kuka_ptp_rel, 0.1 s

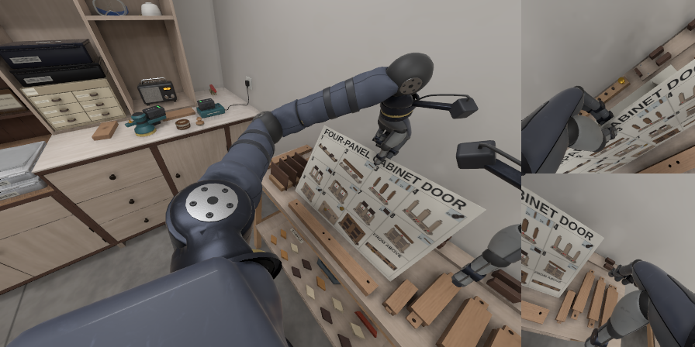R joints 113 12 -86 112 -103 96 -82, 438 49 300, 0 0 -100, 100 0 0, 96, tips 15 -12 123, 21 106 124, 4 106 125, -13 107 122, -28 104 102. L joints 81 56 -53 101 72 -104 45, 530 311 281, -24 -3 -97, -96 -14 25, 0, tips 15 -42 123, 21 -54 125, 7 -54 124, -10 -42 56, -22 -41 51. Torso joints 722. Base. Head 68 42. Camera 81 78 580, 28 69 -67, 93 -37 0

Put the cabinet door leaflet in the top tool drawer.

L: PTP_REL {A1 1.67, A2 -0.60, A3 0.52, A4 -0.44, A5 0.82, A6 -1.88, A7 0.07}
